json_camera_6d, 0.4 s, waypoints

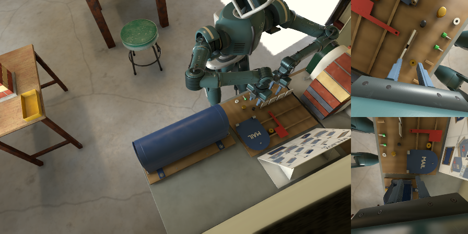R 412 -85 1125, 12 45 89, 64 65 -41, 33. L 612 -166 1356, -3 61 79, -64 -62 46, 40. Base. Camera 2023, -9 -48 -87
{"right": {"position": [0.412, -0.085, 1.125], "rotation": [0.758, -0.619, 0.206, 0.641, 0.647, -0.414], "gripper": 0.033}, "left": {"position": [0.612, -0.166, 1.356], "rotation": [-0.769, 0.493, -0.407, -0.638, -0.619, 0.458], "gripper": 0.040}, "base": [0.000, 0.000, 0.000]}

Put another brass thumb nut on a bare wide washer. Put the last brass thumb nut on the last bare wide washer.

{"right": {"position": [0.518, -0.024, 1.191], "rotation": [0.952, -0.303, 0.027, 0.295, 0.896, -0.333], "gripper": 0.033}, "left": {"position": [0.617, -0.196, 1.401], "rotation": [-0.941, 0.166, -0.294, -0.296, -0.824, 0.484], "gripper": 0.040}, "base": [0.000, 0.000, 0.000]}
